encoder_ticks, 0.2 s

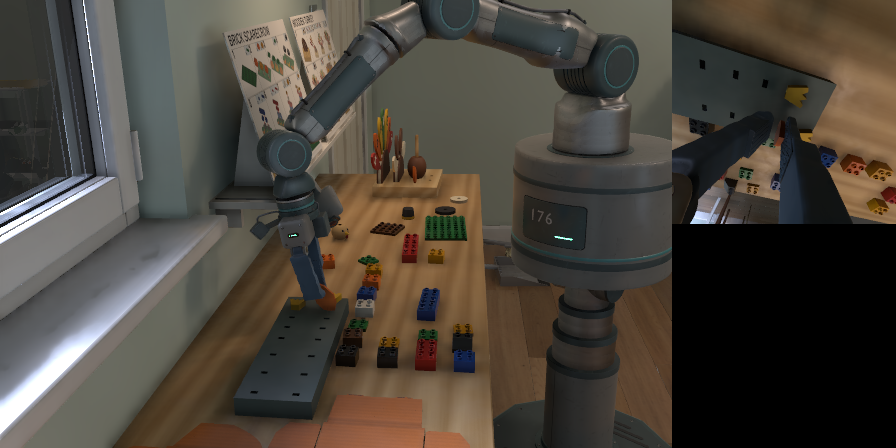R joints 14 66 64 7 58 -146, 685 -132 62, -11 14 -98, -78 -62 0, 15. Torso joints 193. Base. Camera 1433 776 569, -63 -71 -31, -74 67 -4
2203,2795,2781,2129,2707,382,15,193,0,0,2048

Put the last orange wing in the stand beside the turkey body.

2204,2793,2787,2131,2699,379,0,193,0,0,2048
